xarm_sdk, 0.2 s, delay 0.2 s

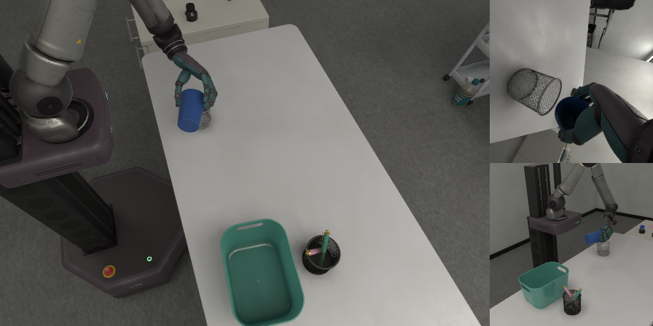R 376 17 850, -37 -77 -52, 92 -36 -13, 61, tips 15 8 124, 21 83 125, 4 86 125, -12 82 121, -28 81 110. Camera 312 -598 1574, 17 47 -87, 95 -32 2
arm.set_servo_cartesian([375.6, 16.7, 850.1, -165.8, 57.6, 80.7])
arm.set_gripper_position(544)
arm.move_thumb(15.2, 7.8, 124.1)
arm.move_index(20.6, 82.8, 125.4)
arm.move_middle(3.9, 85.6, 125.3)
arm.move_ring(-12.4, 82.0, 121.4)
arm.move_little(-27.9, 80.9, 109.6)

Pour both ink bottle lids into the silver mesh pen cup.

arm.set_servo_cartesian([379.6, 22.5, 848.7, -158.5, 69.0, 91.4])
arm.set_gripper_position(411)
arm.move_thumb(13.2, 30.8, 122.1)
arm.move_index(20.1, 69.6, 124.4)
arm.move_middle(4.1, 78.4, 124.2)
arm.move_ring(-11.8, 78.2, 120.9)
